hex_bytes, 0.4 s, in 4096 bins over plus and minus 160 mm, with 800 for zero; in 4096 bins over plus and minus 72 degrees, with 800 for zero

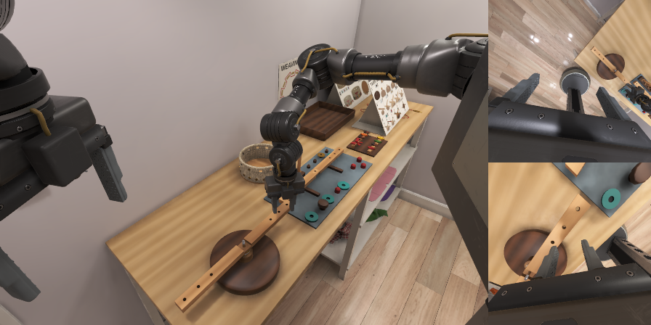R 92 614 608, 0 100 0, 99 0 14, 45. L -179 201 178, 0 100 0, 28 0 96, 110. Camera 1552, -3 58 82, 100 5 0

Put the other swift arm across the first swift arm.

9D69EE84F7F78026269868007FF800800800800000
